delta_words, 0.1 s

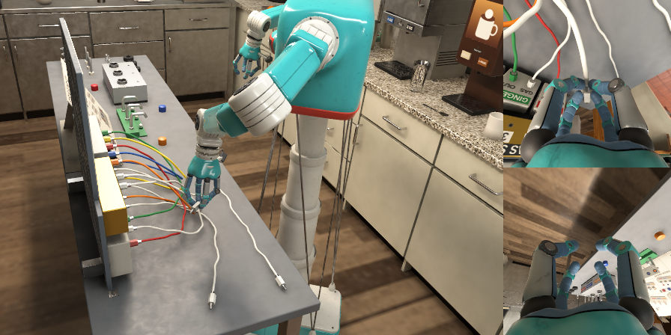R 14 637 1752, -19 97 14, -97 -17 -15, 38, tips 0 -25 123, 26 0 123, 0 26 123, -26 0 123. L -89 716 980, -10 97 -22, 95 17 28, 14, tips 0 11 122, 12 0 122, 0 -16 123, -16 0 123. Base. Camera 881, 3 52 85, 100 -6 0

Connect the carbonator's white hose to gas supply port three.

R right 0 close 1t500500500i500500500m500500500r500500500 L left 26 up 19 away 4 cw 9 close 14t500484490i476500483m500528481r529500481 B500500500
